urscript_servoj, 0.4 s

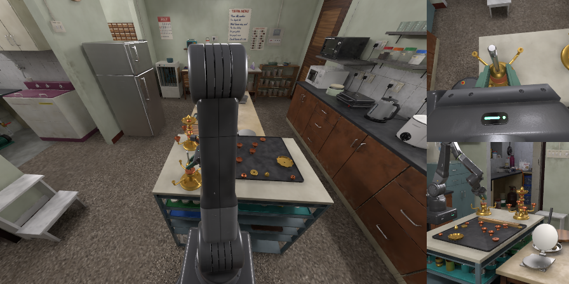R joints -9 26 104 53 57 65, 416 168 139, -1 67 -74, 100 1 0, 35. Torso joints 505. Base. Camera -83 7 679, 79 6 -61, 7 -100 0
servoj([-0.1604, 0.4517, 1.8124, 0.9191, 0.9869, 1.1408])
rq_move(175)
set_torso([0.505])
set_base([0.000, 0.000, 0.0000])

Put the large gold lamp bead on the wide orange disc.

servoj([-0.1545, 0.5186, 1.8263, 0.9618, 0.9408, 1.0587])
rq_move(255)
